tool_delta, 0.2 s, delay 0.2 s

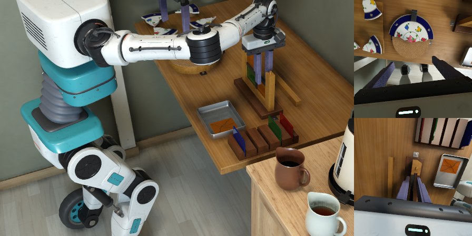R 193 1021 1440, 0 100 0, -95 0 -32, 23. L -90 948 1716, 0 100 0, 57 0 -82, 128. Base. Camera 1131, -6 63 78, 100 9 0

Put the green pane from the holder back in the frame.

R500500482500500500503 L500500500
